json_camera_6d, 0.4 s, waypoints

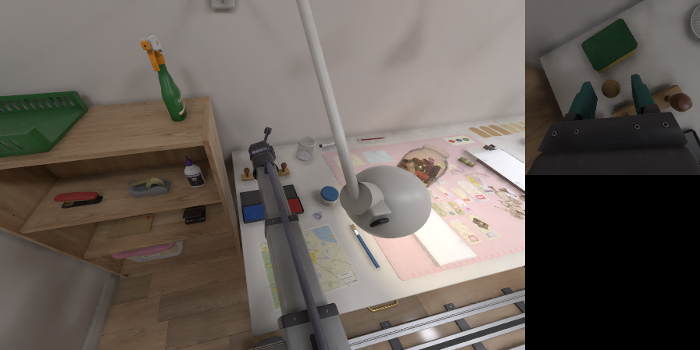R 4 -83 805, 7 0 100, 100 7 -7, 56. Base. Camera 618, 0 -67 -75
{"arm": {"position": [0.004, -0.083, 0.805], "rotation": [0.066, -0.998, -0.003, 0.996, 0.066, -0.067], "gripper": 0.056}, "base": [0.000, 0.000, 0.000]}

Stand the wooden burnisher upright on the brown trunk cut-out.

{"arm": {"position": [0.006, -0.076, 0.826], "rotation": [0.079, -0.978, 0.192, 0.996, 0.068, -0.064], "gripper": 0.056}, "base": [0.000, 0.000, 0.000]}
